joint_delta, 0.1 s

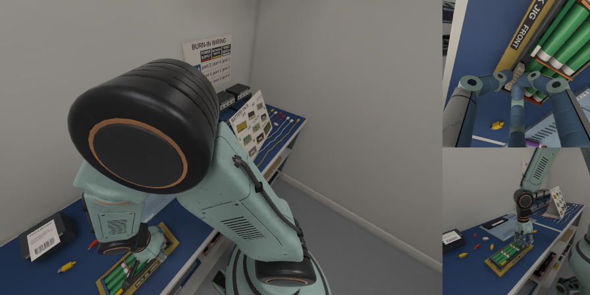R joints -38 19 131 -19 28 54, 276 202 47, 1 -9 -100, 100 1 1, 5, tips 0 -14 147, 6 6 144, -6 6 144. Torso joints 286. Base. Camera 26 149 680, 47 -53 -70, -75 -66 0

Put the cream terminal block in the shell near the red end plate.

R498504500498497505495t500514493i490490492m511491492 B500500500
